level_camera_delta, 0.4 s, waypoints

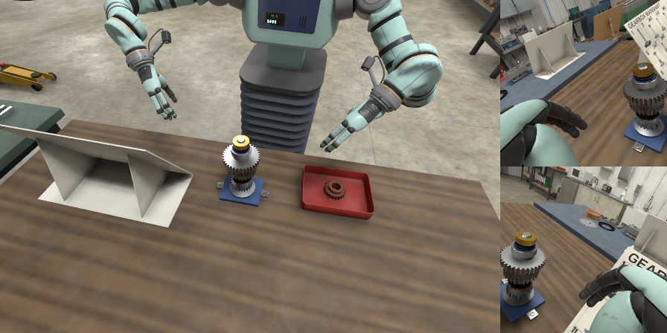R -202 388 546, 41 91 4, 11 -1 -99, 58, tips 12 4 104, 17 75 105, 3 75 105. L 202 389 434, -33 91 26, 61 0 79, 68, tips 13 1 105, 18 -80 106, 3 -80 105. Base. Camera 625, 1 76 65, 100 -1 0

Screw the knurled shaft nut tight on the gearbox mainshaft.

R489501506501501498499t500500500i500501500m500501500 L500500500500500500501t500501500m500500500 B500500500
